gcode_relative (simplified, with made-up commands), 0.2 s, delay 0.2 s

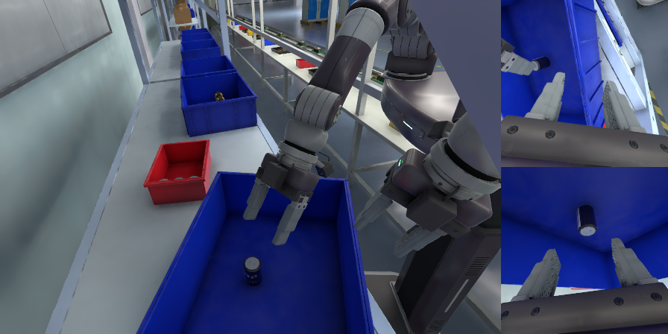R 486 325 122, 41 38 -83, -69 73 -1, 70. L 314 392 179, 33 -18 -93, -82 44 -38, 52. Camera 465 659 482, 9 -82 -57, -100 -6 -7

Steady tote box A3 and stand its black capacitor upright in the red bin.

T1 G91 G1 X-0.2 Y0.6 Z-4.3 A0.1 B-0.2 C0.6 S70.0
T2 G91 G1 X11.6 Y8.4 Z-3.5 A-1.1 B-2.4 C7.4 S52.1
